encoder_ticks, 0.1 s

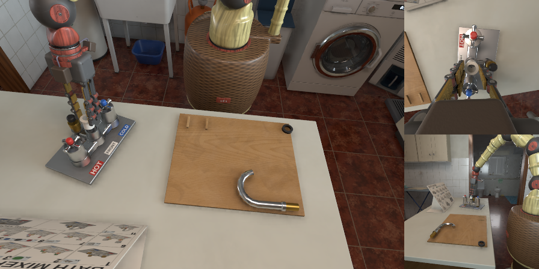R joints 44 14 31 85 8 42 -39, 505 -415 151, 17 -3 -99, -19 -98 0, 35. Torso joints 205. Camera 952 -96 686, -60 1 -80, -5 100 5
2545,2210,2401,3012,2143,2525,1609,35,205

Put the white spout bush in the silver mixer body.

2544,2212,2403,3013,2143,2519,1609,26,205
